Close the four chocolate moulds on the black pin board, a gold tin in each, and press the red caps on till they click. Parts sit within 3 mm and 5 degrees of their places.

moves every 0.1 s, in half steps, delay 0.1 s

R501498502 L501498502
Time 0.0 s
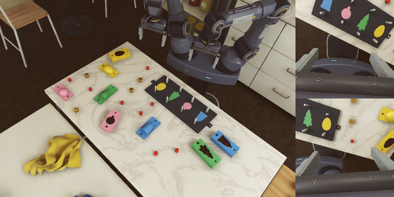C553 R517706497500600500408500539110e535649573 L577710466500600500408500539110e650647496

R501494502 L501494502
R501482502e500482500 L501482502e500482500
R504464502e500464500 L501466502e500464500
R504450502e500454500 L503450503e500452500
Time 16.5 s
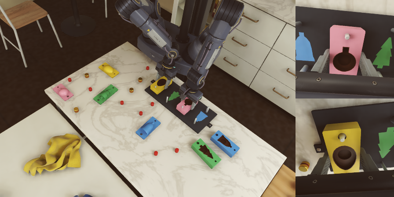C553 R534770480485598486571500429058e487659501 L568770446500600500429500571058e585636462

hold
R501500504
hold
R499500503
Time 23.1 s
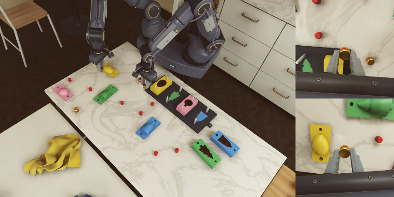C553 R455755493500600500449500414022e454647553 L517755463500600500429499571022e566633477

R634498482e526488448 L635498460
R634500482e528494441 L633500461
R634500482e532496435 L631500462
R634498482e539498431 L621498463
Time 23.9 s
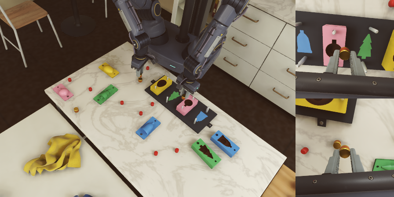C553 R510754485500600500449500414022e471645526 L565755448500600501429499571022e597628474

R605498486 L524502496
R586498491 L508506499
R568500493 L503510501
R547502496
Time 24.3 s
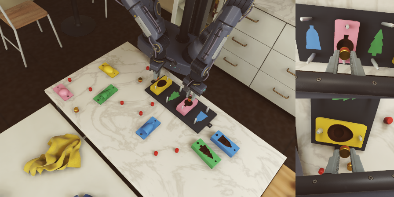C553 R530754482500600500449500414022e482646516 L570756447500600500429500571022e597629473

R527502497
R513506500 L499498503
R505508502
R501506502
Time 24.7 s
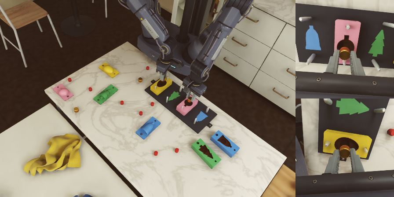C553 R536756481500600500449500414022e485647513 L570757447500600500429500571022e597629473

R499502503
hold
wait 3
R499500504 L499498503
R498500505 L498498505
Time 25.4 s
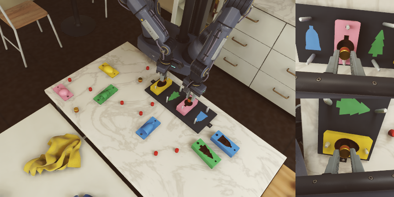C553 R536756481500600500449500414022e485647513 L570757447500600500429500571022e597629473

hold
hold
hold
R500510500501498502500 L499510503
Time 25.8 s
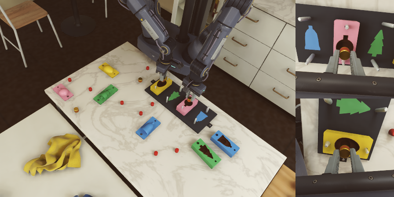C553 R535756481500600500449500414022e485647513 L570756447500600500429500571022e597629473

R500520500 L499522503498502501500
R498528501 L498530501
R498528501 L500528500
R501526502 L501524502
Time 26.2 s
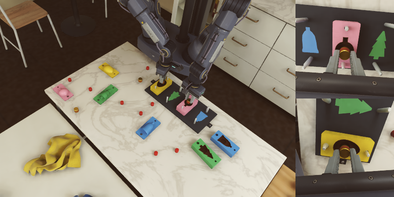C553 R535762481499600501450500413022e486650510 L569762447500600500430500571022e592631468

R501520502 L501518502
R501512502 L499512503
R499506503498500501512 L499506503500500500512
L501502502
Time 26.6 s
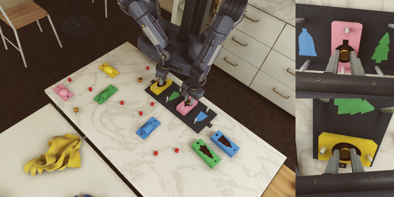C553 R535765481499600500450500413022e487651508 L569765447500600500430500571022e590633466

R501500504 L501500502
R501500504
hold
hold
